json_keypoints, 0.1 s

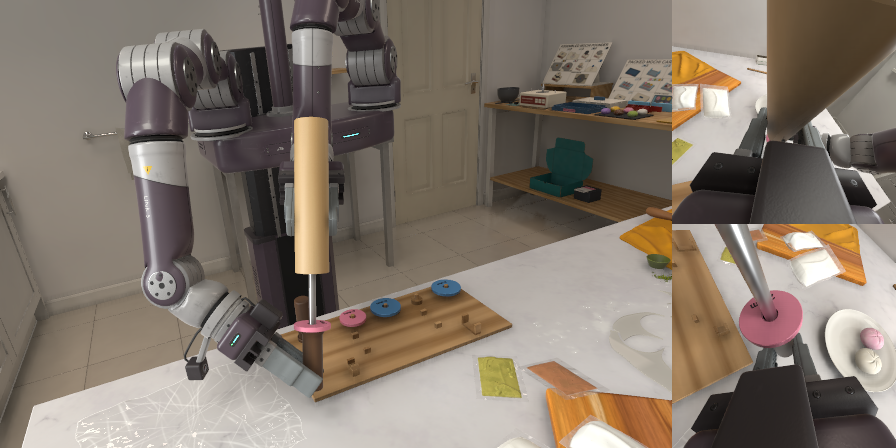R 576 -246 980, 56 57 -60, 83 -42 38, 26. L 513 -192 1168, 86 -42 -28, -41 -91 10, 44. Base. Camera 1031 -400 1387, -84 39 -37, 45 89 -9
{"right": {"points": [509.1, -314.2, 1051.4, 557.5, -236.1, 970.9, 595.4, -255.3, 988.1]}, "left": {"points": [409.5, -141.6, 1201.5, 499.9, -221.3, 1171.4, 526.3, -163.2, 1165.0]}, "base": [0.0, 0.0, 0.000]}

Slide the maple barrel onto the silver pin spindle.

{"right": {"points": [509.1, -314.5, 1051.5, 568.2, -241.6, 976.1, 584.7, -249.9, 983.6]}, "left": {"points": [420.0, -150.5, 1167.4, 512.1, -226.0, 1136.7, 534.5, -177.0, 1131.3]}, "base": [0.0, 0.1, 0.000]}
